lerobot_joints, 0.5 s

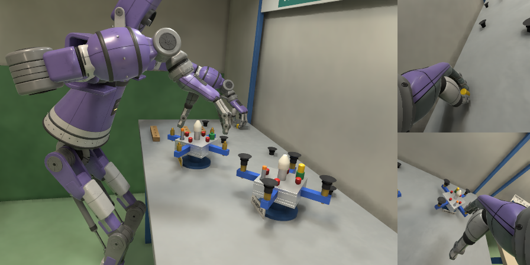R joints 108 94 -66 124 -100 71 -147, 433 -369 250, 0 0 -100, 100 0 0, 96, tips 15 -12 123, 21 106 124, 4 106 125, -13 107 122. L joints 102 68 -101 59 132 -42 -59, 548 480 20, 0 1 -100, -87 49 0, 10, tips 15 -34 124, 24 -60 125, 6 -60 125, -10 -40 64. Torso joints 424. Base. Camera 502 -1101 468, -10 95 -31, 99 13 6
{"right_j1.pos": 108.5, "right_j2.pos": 93.8, "right_j3.pos": -66.2, "right_j4.pos": 124.0, "right_j5.pos": -99.9, "right_j6.pos": 70.9, "right_j7.pos": -147.5, "right_grip.pos": 100, "right_thumb_x.pos": 15.0, "right_thumb_y.pos": -12.0, "right_thumb_z.pos": 123.1, "right_index_x.pos": 21.1, "right_index_y.pos": 105.7, "right_index_z.pos": 124.2, "right_middle_x.pos": 4.0, "right_middle_y.pos": 106.2, "right_middle_z.pos": 125.3, "right_ring_x.pos": -12.5, "right_ring_y.pos": 106.7, "right_ring_z.pos": 121.6, "left_j1.pos": 102.4, "left_j2.pos": 67.6, "left_j3.pos": -100.7, "left_j4.pos": 59.2, "left_j5.pos": 131.8, "left_j6.pos": -41.6, "left_j7.pos": -59.4, "left_grip.pos": 11, "left_thumb_x.pos": 14.6, "left_thumb_y.pos": -34.5, "left_thumb_z.pos": 124.3, "left_index_x.pos": 23.7, "left_index_y.pos": -59.8, "left_index_z.pos": 125.4, "left_middle_x.pos": 5.9, "left_middle_y.pos": -60.1, "left_middle_z.pos": 125.2, "left_ring_x.pos": -10.1, "left_ring_y.pos": -40.2, "left_ring_z.pos": 64.0, "t1.pos": 423.7, "forward.pos": 0.0, "left.pos": 0.0, "turn_left.pos": 0.0}

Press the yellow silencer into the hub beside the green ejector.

{"right_j1.pos": 109.0, "right_j2.pos": 93.7, "right_j3.pos": -65.6, "right_j4.pos": 123.9, "right_j5.pos": -99.5, "right_j6.pos": 71.5, "right_j7.pos": -147.6, "right_grip.pos": 100, "right_thumb_x.pos": 14.9, "right_thumb_y.pos": -11.9, "right_thumb_z.pos": 123.1, "right_index_x.pos": 21.1, "right_index_y.pos": 105.6, "right_index_z.pos": 124.3, "right_middle_x.pos": 3.9, "right_middle_y.pos": 106.2, "right_middle_z.pos": 125.3, "right_ring_x.pos": -12.6, "right_ring_y.pos": 106.7, "right_ring_z.pos": 121.6, "left_j1.pos": 117.2, "left_j2.pos": 74.2, "left_j3.pos": -110.1, "left_j4.pos": 80.1, "left_j5.pos": 116.2, "left_j6.pos": -38.2, "left_j7.pos": -37.7, "left_grip.pos": 0, "left_thumb_x.pos": 15.7, "left_thumb_y.pos": -46.0, "left_thumb_z.pos": 120.7, "left_index_x.pos": 22.7, "left_index_y.pos": -53.8, "left_index_z.pos": 123.7, "left_middle_x.pos": 5.9, "left_middle_y.pos": -55.3, "left_middle_z.pos": 123.5, "left_ring_x.pos": -10.1, "left_ring_y.pos": -40.2, "left_ring_z.pos": 59.7, "t1.pos": 420.6, "forward.pos": 0.1, "left.pos": -0.1, "turn_left.pos": 0.0}
